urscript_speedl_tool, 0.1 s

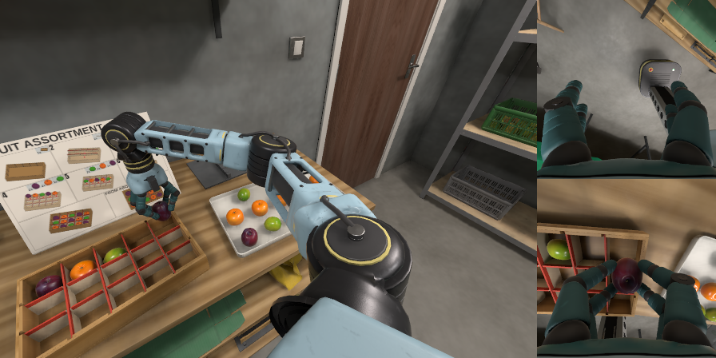R -290 433 432, 2 100 1, 70 -2 71, 26, tips 19 -19 131, 19 22 131, -19 21 131, -19 -19 131. L -416 260 -303, 0 100 0, 46 0 89, 112, tips 19 66 131, 19 -66 131, -19 -66 131, -19 66 131. Base. Head -62 38. Camera 556, 0 61 79, 100 0 0

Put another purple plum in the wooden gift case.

speedl(in_tool([0.020, -0.141, 0.035, 0.02, -0.02, 0.09]), a=5) # right
rq_move(230) # right
set_thumb([0.000, 0.000, 0.000]) # right
set_index([0.000, 0.000, 0.000]) # right
set_middle([0.000, 0.000, 0.000]) # right
set_ring([0.000, 0.000, 0.000]) # right
speedl(in_tool([0.000, 0.000, 0.000, 0.00, 0.00, 0.00]), a=5) # left
rq_move(0) # left
set_thumb([0.000, 0.000, 0.000]) # left
set_index([0.000, 0.000, 0.000]) # left
set_middle([0.000, 0.000, 0.000]) # left
set_ring([0.000, 0.000, 0.000]) # left
set_base([0.000, 0.000, 0.00])
set_head([0.00, 0.00])
